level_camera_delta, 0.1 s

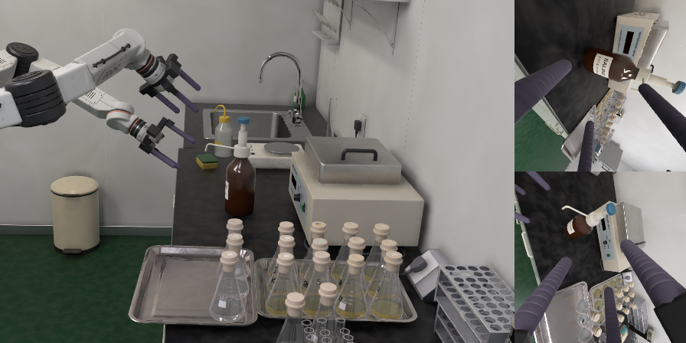R -170 442 1830, 65 65 39, 36 -72 60, 87. L -214 681 2040, 85 47 -21, 52 -80 30, 116. Camera 1643, 2 33 94, 100 -5 0

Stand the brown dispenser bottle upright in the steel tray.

R515513519504514510500 L518520501513508498500
